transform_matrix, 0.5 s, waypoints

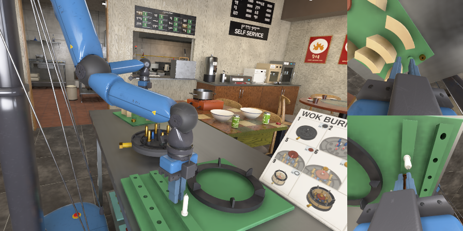R 334 -590 867, 0 0 -100, -97 -25 0, 10. L 514 221 962, 0 0 -100, -64 -77 0, 23. Base. Camera 92 -998 1226, 45 85 -27, 89 -45 7
right matrix: 0.253 -0.968 -0.001 0.334 -0.968 -0.253 -0.002 -0.590 0.002 0.001 -1.000 0.867; gripper: 0.010
left matrix: 0.765 -0.644 0.000 0.514 -0.644 -0.765 0.003 0.221 -0.002 -0.002 -1.000 0.962; gripper: 0.023
base: 0.000 0.000 0.000

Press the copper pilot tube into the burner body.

right matrix: 0.261 -0.965 -0.001 0.335 -0.965 -0.261 0.003 -0.588 -0.003 0.000 -1.000 0.890; gripper: 0.000
left matrix: 0.775 -0.632 0.001 0.515 -0.632 -0.775 0.000 0.221 0.001 -0.001 -1.000 0.961
